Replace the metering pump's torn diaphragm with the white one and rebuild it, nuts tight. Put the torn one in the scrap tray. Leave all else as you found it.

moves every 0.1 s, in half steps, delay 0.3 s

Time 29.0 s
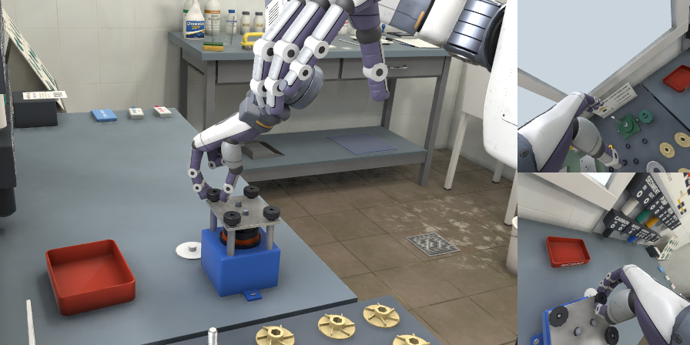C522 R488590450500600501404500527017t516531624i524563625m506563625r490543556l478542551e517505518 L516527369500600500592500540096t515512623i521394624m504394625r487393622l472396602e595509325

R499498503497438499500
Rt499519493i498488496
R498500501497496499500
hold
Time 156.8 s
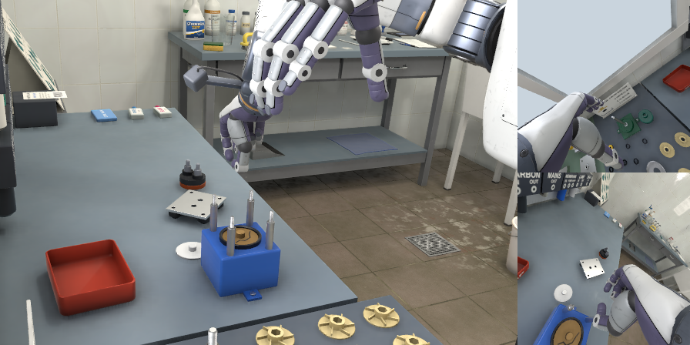C522 R495582457500600500470500595013t517527606i517565608m506543574r490540566l479539559e515507511 L515527369500600500592500540096t515512623i521394624m504394625r487393622l472396602e595509326

R503518486497504499500
hold
R501502502500500500500
hold
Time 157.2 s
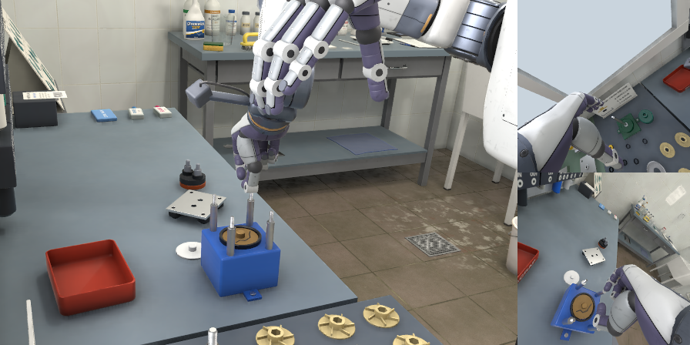C522 R499585444500600500478500598013t517527606i518567608m506543574r490540566l479539560e514507495 L516527369500600500592500540096t515512623i521394624m504394625r487393622l472396602e595509326

hold
R500510500
R501524502
R501544502
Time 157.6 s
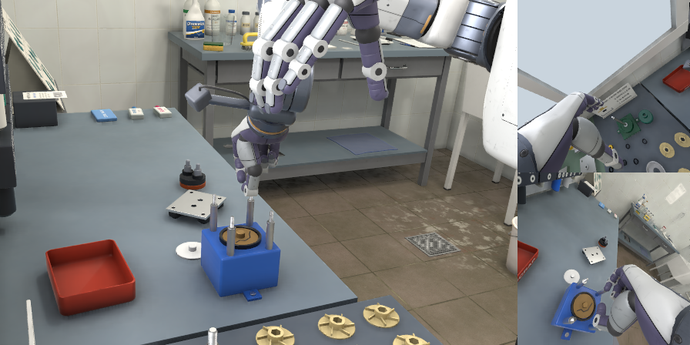C522 R499586444500600500479500598013t517527606i518567608m506543574r490540566l479539560e514508495 L515527369500600500592500540096t515512623i521394624m504394625r487393622l472396602e595509326

R500560500
R499566498
R500566500
R500554500
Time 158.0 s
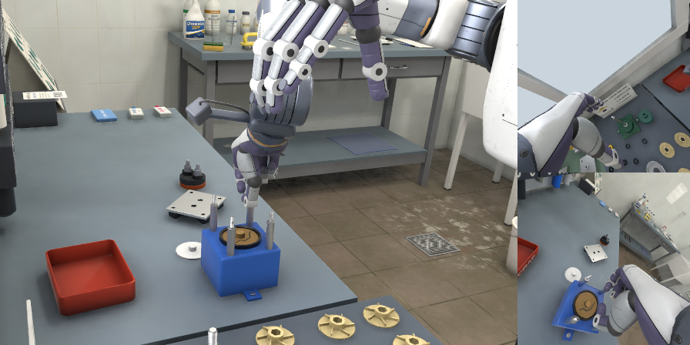C522 R500592445500600500479500598013t517527606i518567608m506543574r490540566l479539560e513511494 L516527370500600500592500540096t515512623i521394624m504394625r487393622l472396602e595509325

R500540500
R501526502
R501520502
hold
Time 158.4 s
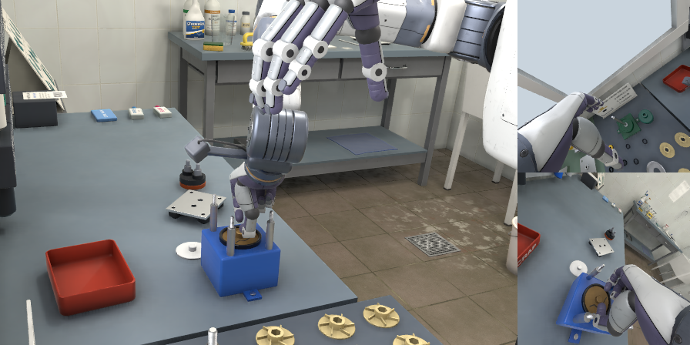C522 R499604444500600500479500598013t517527606i518567608m506543574r490540566l479539560e512518491 L515527369500600500592500540096t515512623i521394624m504394625r487393622l472396602e595509326

hold
hold
Rt500505500i500495500
hold
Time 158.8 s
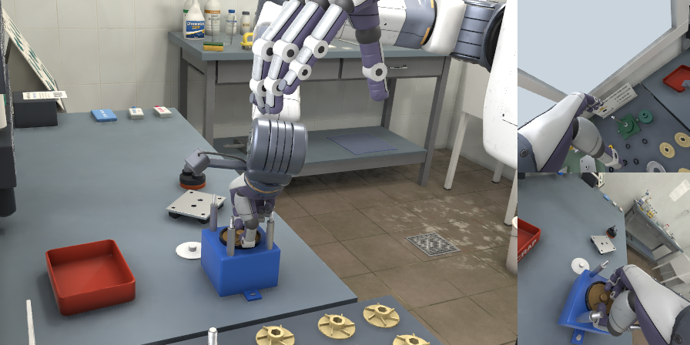C522 R500607444500600500479500598013t517527606i518566607m506543574r490540566l479539560e512521490 L516527369500600500592500540096t515512623i521394624m504394625r487393622l472396602e595509325

hold
Ri500495500
Rt500501500
Rt500502500i500495500
R500502500t500501500i500499500
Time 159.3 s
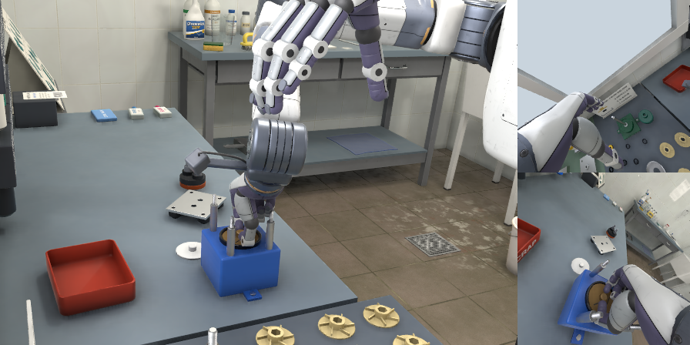C522 R500607444500600500479500598006t517532606i518562608m506543574r490540566l479539560e512521490 L515527369500600500592500540096t515512623i521394624m504394625r487393622l472396602e595509326

Rt500501499i500498499r500500499
Rt501503498i501496498m500500498r500500497l500500498
Rt501505497i501495497m500500497l501500497
R500494500t501504498m500500497r500500497
R500482500t501505498i501494498m500500497r500500497l501501497
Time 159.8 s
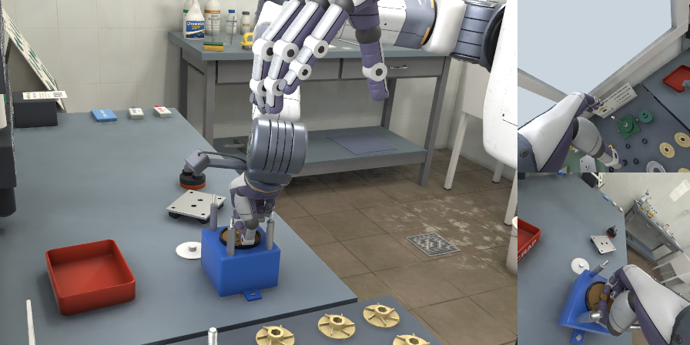C522 R500607444500600500479500598004t517532606i518559608m506543574r490540566l479539560e512521490 L516527369500600500592500540096t515512623i521394624m504394625r487393622l472396602e595509326

R500464500t500503500i501496499m500500497
R500446500t500501500i501497499m500500497r500500497l500500498
R500436500i500497499m500500497r500501498l500501498
R500430500m500501498e506458508
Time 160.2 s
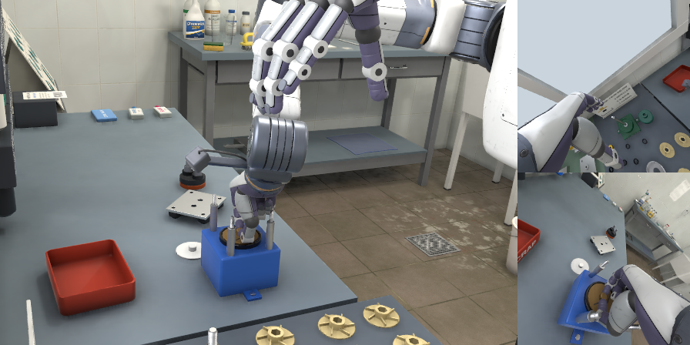C522 R500606445500600500479500598002t518534605i518558607m506543570r490540562l479539556e512520491 L515527369500600500592500540096t515512623i521394624m504394625r487393622l472396602e595509326

R492434498500494500500r500502499e507456507
R477434494500480500500
R453450488502468499500
R427474482502462499500
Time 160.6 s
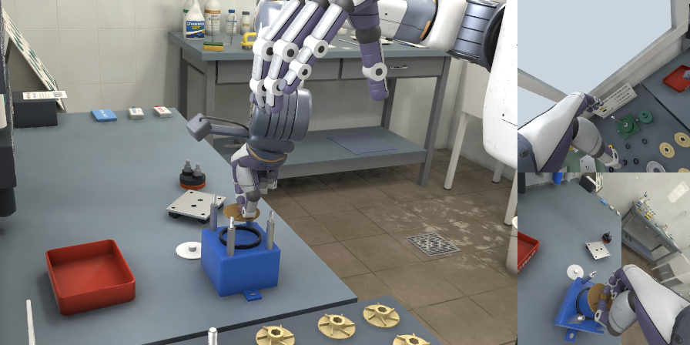C522 R500594445500600500479500598003t518533606i518558608m507544566r490540559l478541553e513513493 L516527369500600500592500540096t515512623i521394624m504394625r487393622l472396602e595509325

R409494477500460500500
R404502476500458500500t500502499i501496498
R404502476500458500500t500503498
R404504476498458501500t500504498i501495497m500500499r500501499l500500499
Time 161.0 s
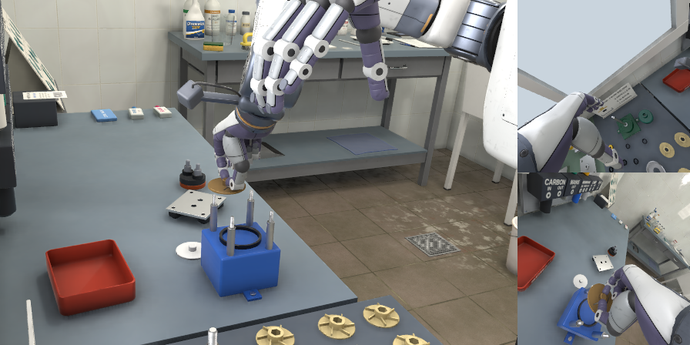C522 R491584442500600500461500592003t518533606i518558608m507544566r490542559l478541553e514507494 L516527370500600500592500540096t515512623i521394624m504394625r487393622l472396602e595509325

R404508476499458503500m500501498r500501498
R404516476499458503500t500505498i501494497r500501498l500501498
R408526475498458501500m500501498r500501498
R412536477498458501500t500506498i501493497
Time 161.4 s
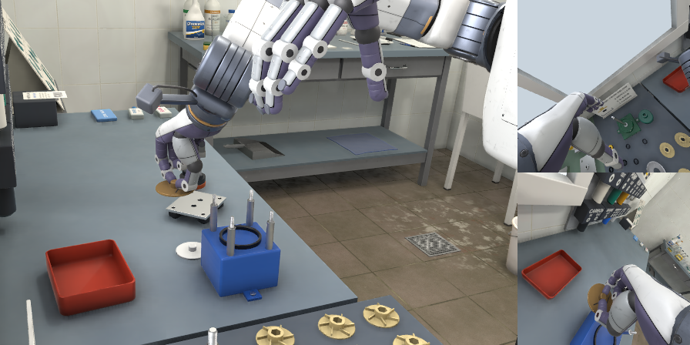C522 R472584437501600500436501577003t518534606i519558608m507544566r490542559l478541553e514508492 L515527369500600500592500540096t515512623i521394624m504394625r487393622l472396602e595509326

R419552480499458503500
R430568482499458503500
R449578486498460501500
R466586492498462501500
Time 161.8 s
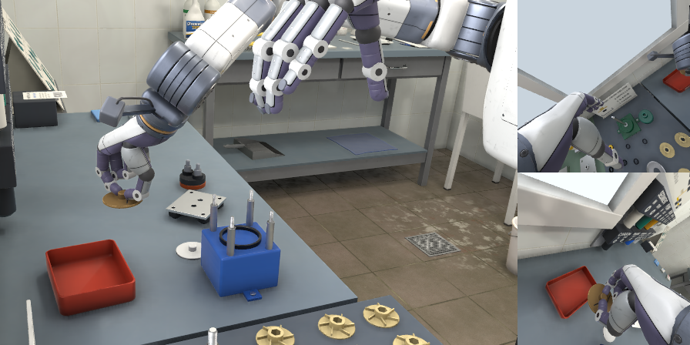C522 R453588433501600500417501556003t517534606i518558608m507545563r490543556l478542551e513514488 L515527369500600500592500540096t515512623i521394624m504394625r487393622l472396602e595509326

R482576495498468501500
R493556497498478501500
R499532498498488501500
R500514500t502504498i501495497
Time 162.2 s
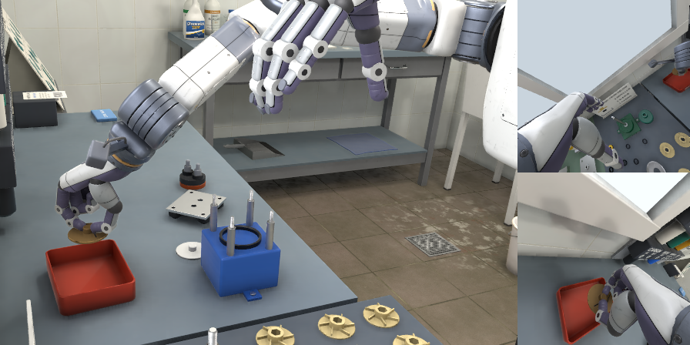C522 R442603430501600501405501530003t517534606i518557608m507545563r490543556l478542551e512525485 L515527369500600500592500540096t515512623i521394624m504394625r487393622l472396602e595509326

Rt502502499i501497498m500499501r500500501
Rm500499502r500499502l501499501
Rt500503499l501499502
R500502500m500500502r500499502
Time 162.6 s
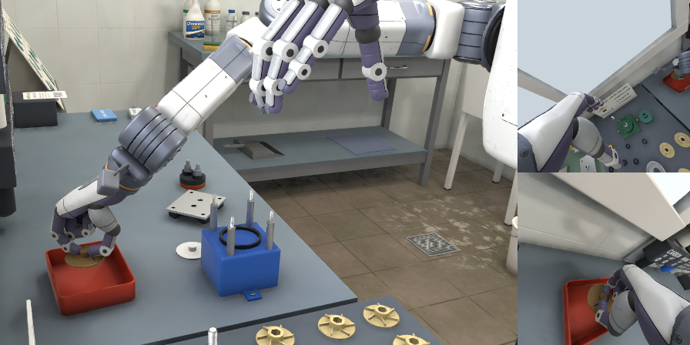C522 R441611430500600500402500520003t517534606i518557608m507545563r490543556l478542551e512530486 L515527369500600500592500540096t515512623i521394624m504394625r487393622l472396602e595509326

R500510500
R500520500
R500536500
R500548500
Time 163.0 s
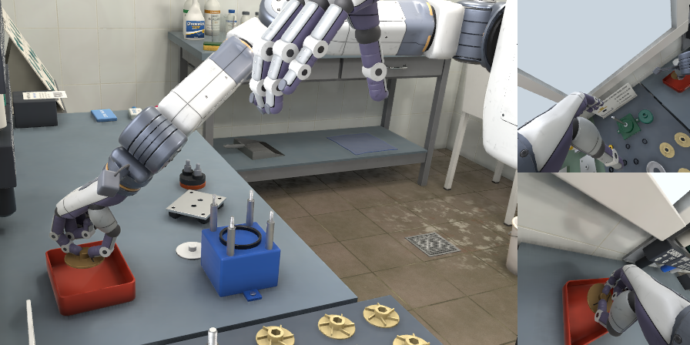C522 R441611430500600500402500520003t518533607i519558608m507544565r490542558l479541553e512530486 L515527369500600500592500540096t515512623i521394624m504394625r487393622l472396602e595509326

R500548500
R500536500
R500526500
R502518499
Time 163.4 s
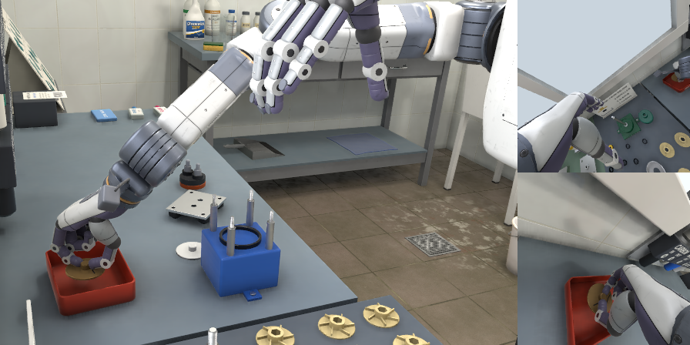C522 R441617430500600500402500520003t517533607i519558608m507545566r490542559l479541553e513534484 L516527369500600500592500540096t515512623i521394624m504394625r487393622l472396602e595509325

R500510500
hold
hold
Rt500502499i500497499l500500501
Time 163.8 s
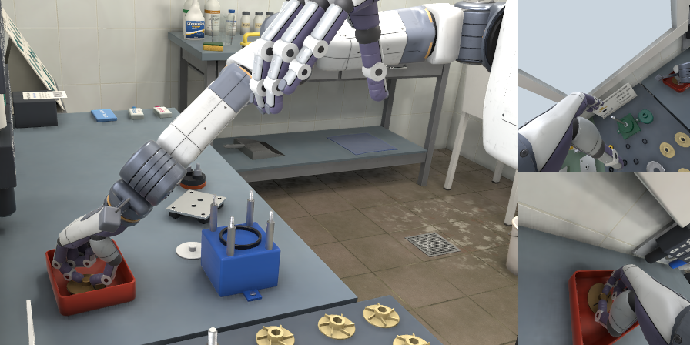C522 R441623430500600500402500520003t517533607i519558608m507545566r490542559l479541553e514538482 L515527369500600500592500540096t515512623i521394624m504394625r487393622l472396602e595509326

R500500500500498500500t500501500i500499500l500500501
R500500500500496500500t500499500i500501500l500500499
R500498500500496500500t500496500i500503499l500500499
R500488500t500495500i500504499
R500472500
R500444500500498500500t500499500i499503501m500499503r500500502l501499502
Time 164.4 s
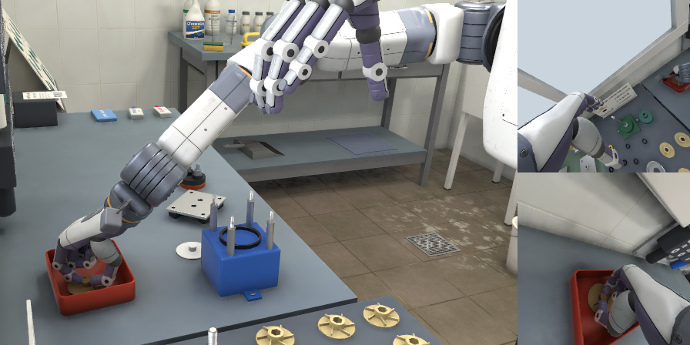C522 R441624430500600500402500519004t517533607i519559608m507545566r490542559l478541554e513538483 L516527369500600500592500540096t515512623i521394624m504394625r487393622l472396602e595509325

R505424504500494500500t500501500m500499505r500500503l501499504e492442532
R522410521500486500500m500500506r500501503l500499503e492420563 Le500500500
R545416542500478500500i500501500m500500505r500500502l500500503
R566438562500474500500r499500502l500500502
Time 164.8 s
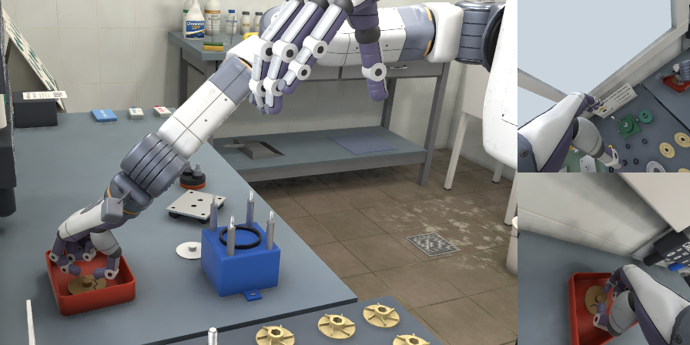C522 R441618430500600500401500517011t517528607i518563608m507544567r490542560l478541553e513534485 L515527369500600500592500540096t515512623i521394624m504394625r487393622l472396602e595509325

R580458571499472498500
R588482576501472497500r500500502l500500502e522484632
R589492577501472497500r500499501e530498630
R587508579500472500500r500499501
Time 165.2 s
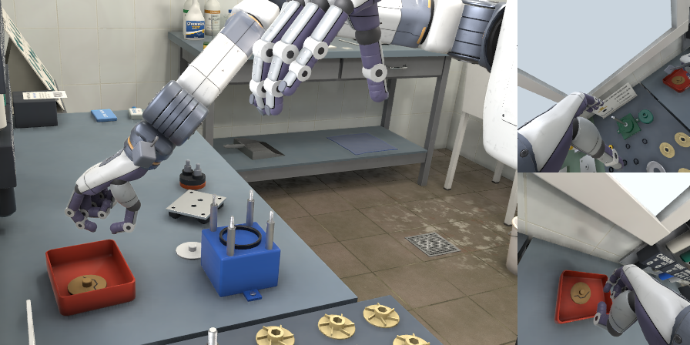C522 R449602437499600500400499504010t517529607i518564608m507544573r490542563l479540557e512519502 L515527369500600500592500540096t515512623i521394624m504394625r487393622l472396602e595509325

R584522574499472498500r500499501l501499501e542518612
R569548559501474497500e536542589
R545564542501478497500r500499501
R522560521500484500500
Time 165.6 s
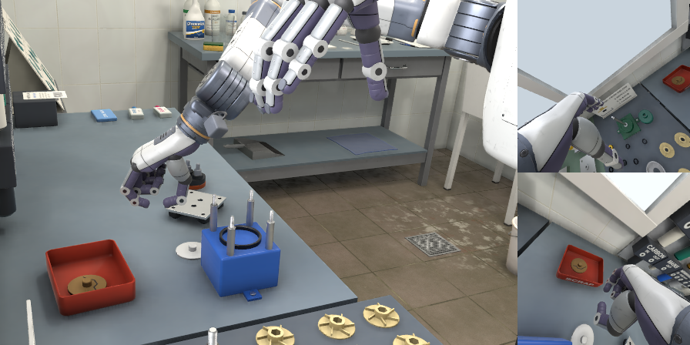C522 R466599452499600500401499485010t517529607i518564608m507544574r490541565l478540559e518516527 L515527369500600500592500540096t515512623i521394624m504394625r487393622l472396602e595509325

R508544509500490500500
R503522501
hold
hold
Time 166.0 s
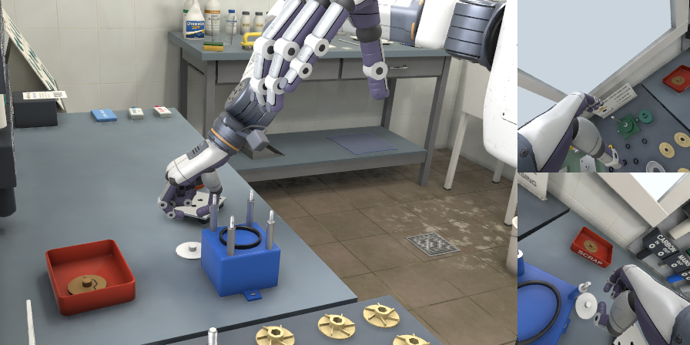C522 R477610462500600500405500469010t517529607i518564608m507544574r490540566l479539560e523524540 L516527370500600500592500540096t515512623i521394624m504394625r487393622l472396602e595509325

hold
hold
hold
R500508500t500498500i499503500
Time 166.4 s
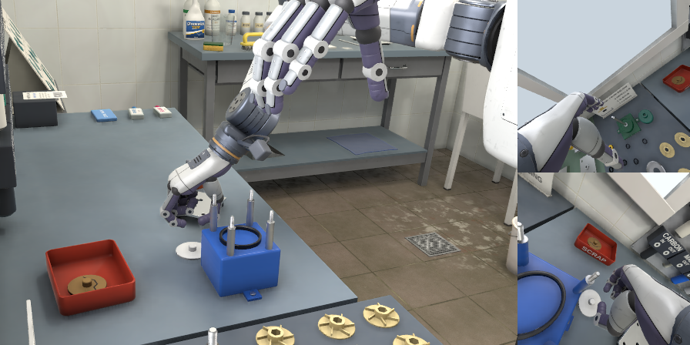C522 R477613462500600500405500468010t517529607i518564608m507544574r490540566l479539560e523525540 L516527369500600500592500540096t515512623i521394624m504394625r487393622l472396602e595509325

R500520500
R500538500
R500548500
R500544500
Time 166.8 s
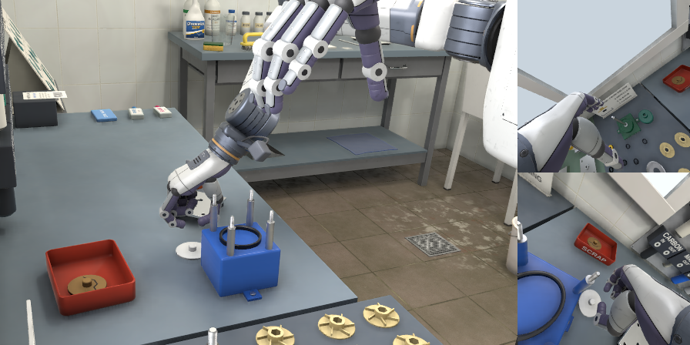C522 R477614462500600500405500468012t517528607i517566608m507544574r490540566l479539560e523525540 L516527369500600500592500540096t515512623i521394624m504394625r487393622l472396602e595509325

R500534500
R500522500
R500516500
R500510500
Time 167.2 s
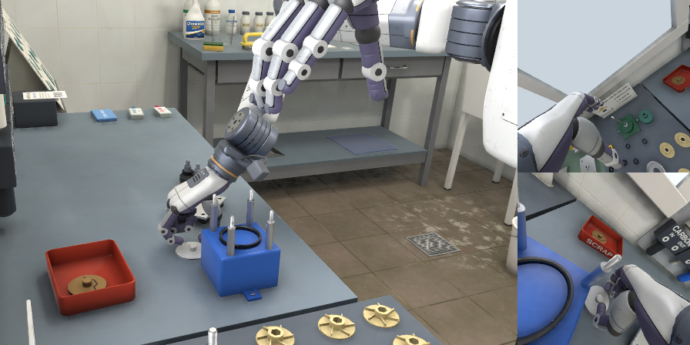C522 R477622462500600500405500468013t517527607i517567608m507544574r490540566l479539560e522530538 L515527369500600500592500540096t515512623i521394624m504394625r487393622l472396602e595509325

hold
Rt500499500
hold
hold
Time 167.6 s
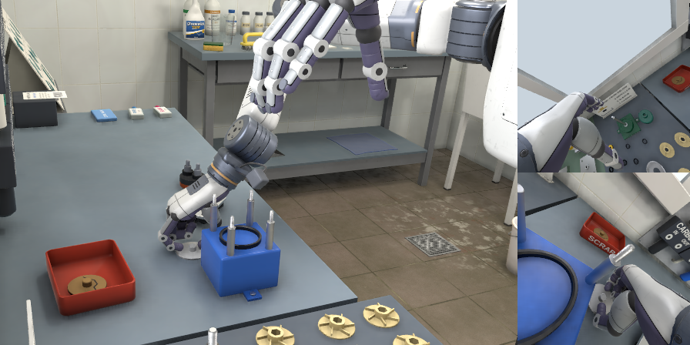C522 R477625462500600500405500468014t517527607i517567607m507544574r490540566l479539560e521532537 L516527369500600500592500540096t515512623i521394624m504394625r487393622l472396602e595509325

Rt500502500i500498501
Rt500505500i500495500
hold
Ri500495500
Rt500502500i500496501
Rt500497500i500496501
Rt500498500i500499500
Rt500501499i500499499m500500499r500500499l500501499
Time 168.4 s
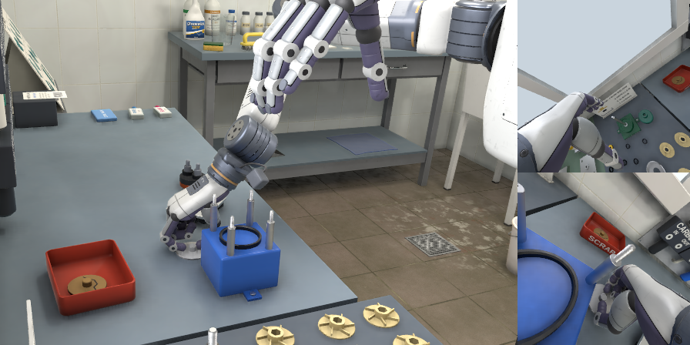C522 R477625462500600500405500468007t517531606i518562607m507544574r490540566l479539560e521532537 L516527369500600500592500540096t515512623i521394624m504394625r487393622l472396602e595509325

Rt501507498i501496498m500500497r500500497l500500497
Rt501507498i501495498l501500497
Rt501506498i501495498m500500497r500500497l501500497
R500494500m500500497r500500497l501501497
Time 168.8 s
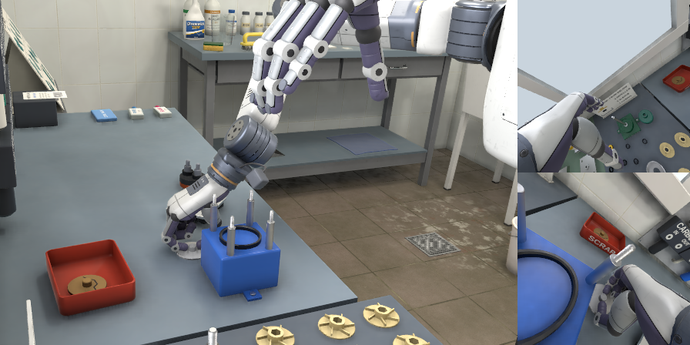C522 R477625462500600500405500468006t517531606i518559607m507544573r490540566l479539559e521532537 L516527369500600500592500540096t515512623i521394624m504394625r487393622l472396602e595509325

R500482500t501505498i501495498m500500497
R500462500t500505498i501494498m500500497r500500497l500500498
R500446500m500500497l500500498e503468512
R500436500t500503499i501495498m500500497r500501497l500500498e507462514 Le500502500
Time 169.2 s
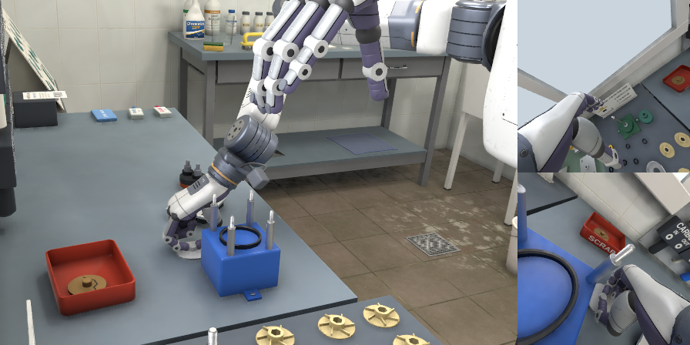C522 R477624462500600500405500468003t518533606i519558607m507544569r490540561l479540555e521532537 L515527369500600500592500540096t515512623i521394624m504394625r487393622l472396602e595509325

R500434500t500501499i500497498m500500497l500501498
R500440500500508500500m500501499r500502499l500501499
R500448500500520500500m500501501l500501500
R500454500500530500500m500500502r500501501l500500501
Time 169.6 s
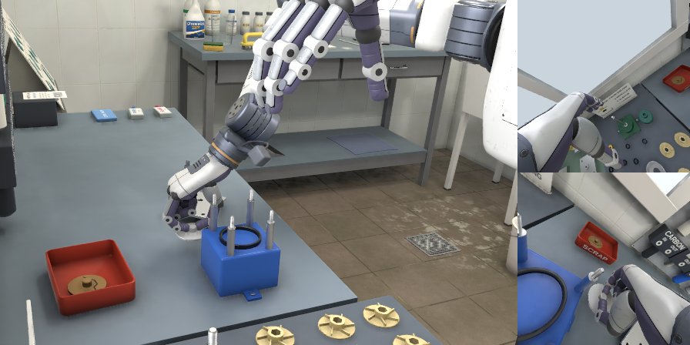C522 R477613462500600500405500468002t518534606i519558608m507544565r490540558l479540553e523526540 L516527369500600500592500540096t515512623i521394624m504394625r487393622l472396602e595509325

R501456497502536499500
R501458497500538500500
R502460499500538500500t500502499
R503458498500540500500t500501500
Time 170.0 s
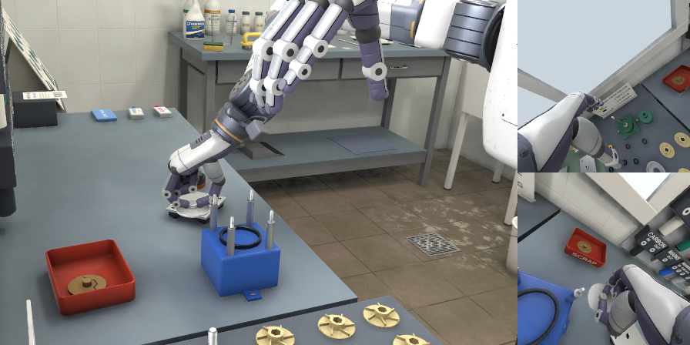C522 R477603462500600500402500482003t518534606i518558607m507544566r490542558l478541553e523522541 L515527370500600500592500540096t515512623i521394624m504394625r487393622l472396602e595509326

R505458497502540499500e487476470
R505460494502540499500t500502499e487476470
R505460494500538500500e489476469
R509460492500540500500
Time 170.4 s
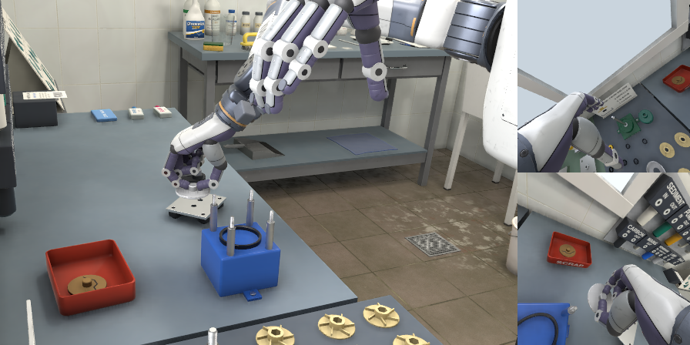C522 R478594462500600500400500510003t518533607i518558607m507544566r490542559l478540553e522519537 L515527370500600500592500540096t515512623i521394624m504394625r487393622l472396602e595509326

R512462489502540499500t500502499
R519468485502540499500
R525480480500538500500i501496498
R529490475500538500500i501497499
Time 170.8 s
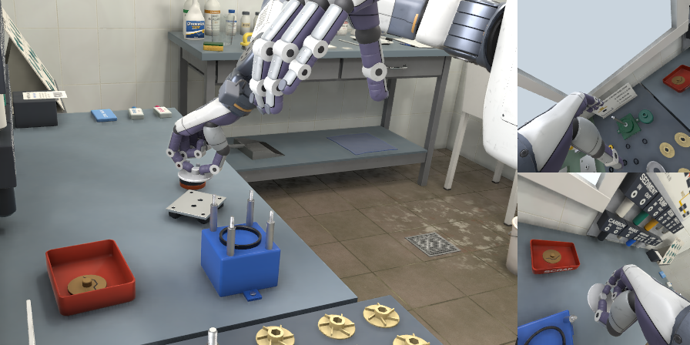C522 R479586460500600500407500537003t518533607i518558607m507544566r490542559l478540553e519515531 L515527369500600500592500540096t515512623i521394624m504394625r487393622l472396602e595509326

R531496474500540500500
R533500473502540499500
R534502475502538499500e489494445
R534500475500538500500e492484442
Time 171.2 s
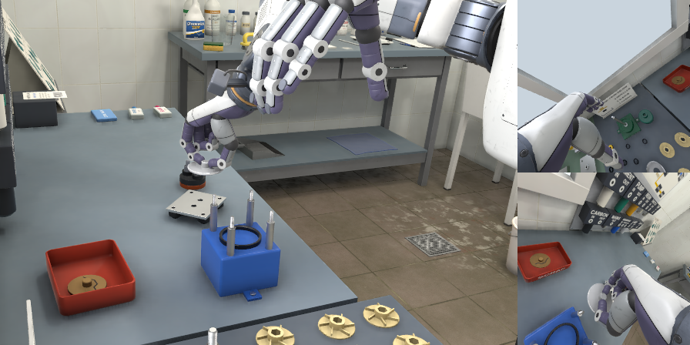C522 R484582456500600500421500561003t518533607i519558608m507544566r490542559l478540553e516513522 L515527369500600500592500540096t515512623i521394624m504394625r487393622l472396602e595509326

R531500474500538500500e496476445
R531500474500540500500e498476441
R531504474500540500500e501476444
R532508476500540500500e502480446
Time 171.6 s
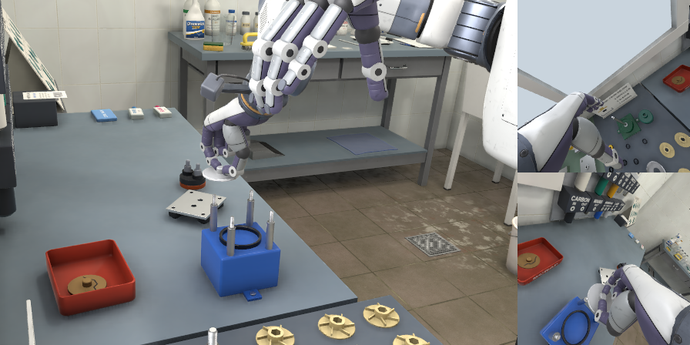C522 R491583451500600500440500580003t518533607i519558608m507544566r490542559l478540553e514512510 L515527369500600500592500540096t515512623i521394624m504394625r487393622l472396602e595509326

R527518479499538498500e500496454
R519524485499532498500
R510526493499524498500
R502518499500514500500
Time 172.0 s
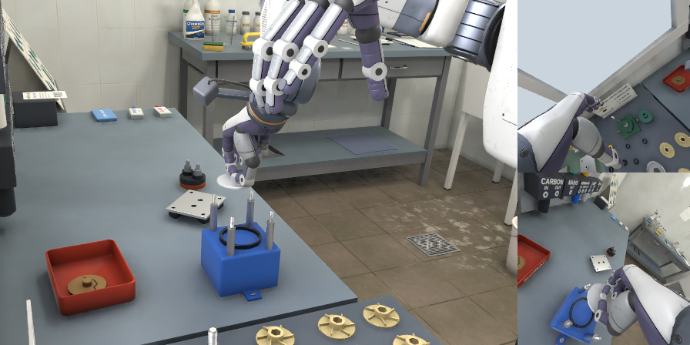C522 R497584446499600500464500593003t518533607i519558608m507544566r490542559l478540553e514507499 L515527369500600500592500540096t515512623i521394624m504394625r487393622l472396602e595509326

hold
R500502500
hold
hold
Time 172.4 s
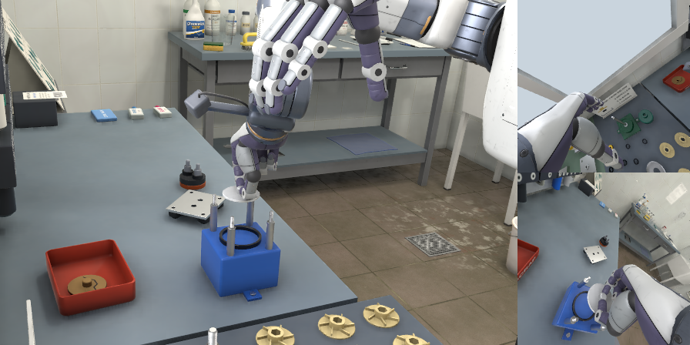C522 R499588444500600500479500598003t518533607i519558608m507544566r490542559l478540553e513509494 L515527369500600500592500540096t515512623i521394624m504394625r487393622l472396602e595509326

R502510499
R504524499
R504546499
R502560499
R500562500
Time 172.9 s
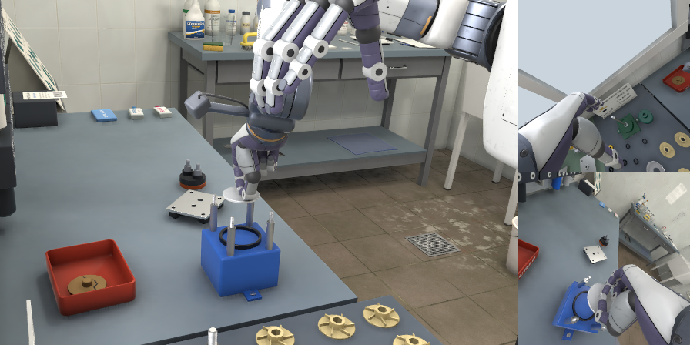C522 R499589444500600500479500598003t518533607i519558608m507544566r490542559l478540553e513510494 L515527369500600500592500540096t515512623i521394624m504394625r487393622l472396602e595509325

R498554501
R498540501
R500528500
R502518499
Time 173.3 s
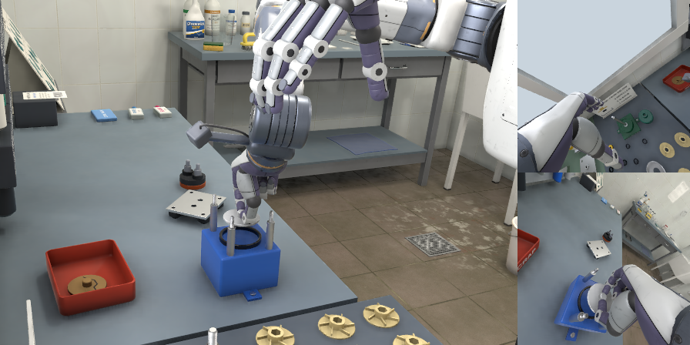C522 R500599444500600500479500598003t518533607i519558608m507544566r490542559l478540553e512516492 L515527369500600500592500540096t515512623i521394624m504394625r487393622l472396602e595509325

R500516500
R500510500
hold
Ri500496498
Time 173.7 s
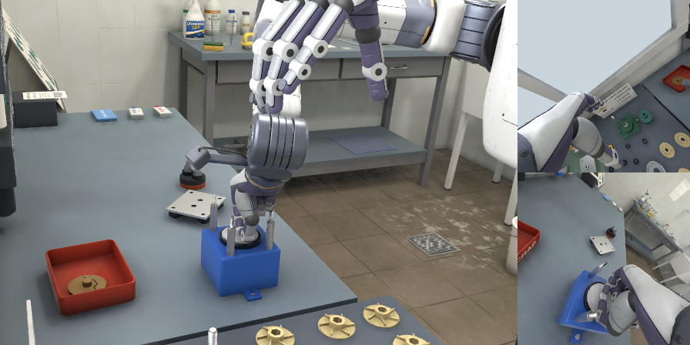C522 R500606444500600500479500598003t518533607i519558608m507544566r490542559l478540553e512520491 L515527369500600500592500540096t515512623i521394624m504394625r487393622l472396602e595509326

Rt500501499
hold
Ri501498499
R500500500500498500500t500500501i501500500
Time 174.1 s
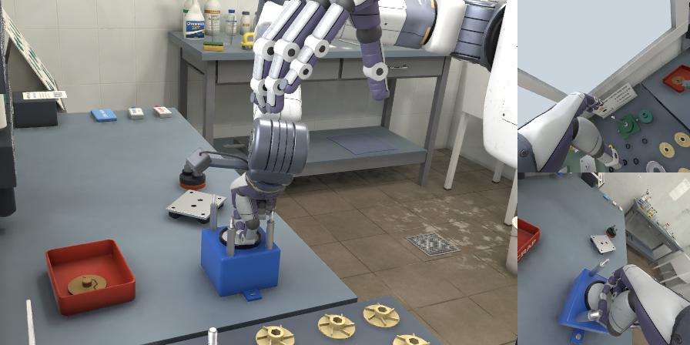C522 R500607444500600500479500598003t518533606i519558607m507544566r490542559l478540553e512521490 L516527369500600500592500540096t515512623i521394624m504394625r487393622l472396602e595509325

Rt500498500i500502500
R500500500500496500500t500495501i499504500
Rt500493501i499508500m500500502r500500502l500500502
R498500501500496500500t500495500i499509500m500500505r500498503l500500503
